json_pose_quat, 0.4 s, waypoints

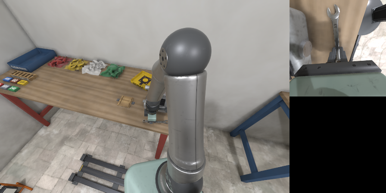R 375 31 13, 0 0 -100, -98 20 0, 12. Head -10 48. Camera 10 137 680, 65 -11 -75, -17 -99 0
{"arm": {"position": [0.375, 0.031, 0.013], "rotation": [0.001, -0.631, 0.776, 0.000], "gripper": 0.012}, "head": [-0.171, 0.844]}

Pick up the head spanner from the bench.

{"arm": {"position": [0.375, 0.031, 0.048], "rotation": [0.002, -0.648, 0.762, 0.000], "gripper": 0.000}, "head": [-0.173, 0.844]}
